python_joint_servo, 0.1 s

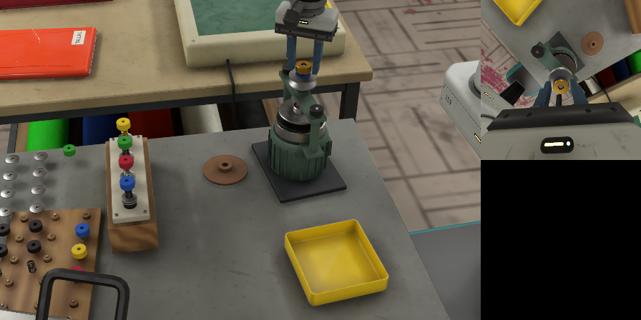R joints -4 17 104 0 58 -55, 550 35 266, 0 0 -100, 86 -51 0, 38. Torso joints 488. Base. Camera 920 1183 1020, -16 -75 -64, -98 21 0
arm.servo_j([-0.069, 0.302, 1.815, 0.005, 1.021, -0.967])
arm.gripper.move(0.038)
torso.move(0.488)
base.move(0.000, 0.000, 0.000)

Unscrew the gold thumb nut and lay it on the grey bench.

arm.servo_j([-0.070, 0.306, 1.809, 0.003, 1.029, -0.442])
